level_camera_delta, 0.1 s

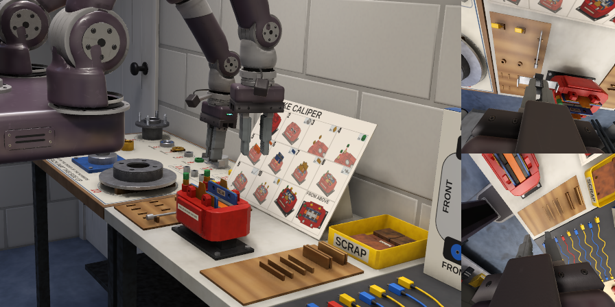R 59 301 1217, 1 100 0, 98 -1 22, 28. L -25 400 1546, -8 100 -4, 53 1 -85, 13. Base. Camera 557, 1 25 97, 100 -4 0

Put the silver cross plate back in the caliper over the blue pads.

R500500500500500500500 L502475449496500505487 B500500500
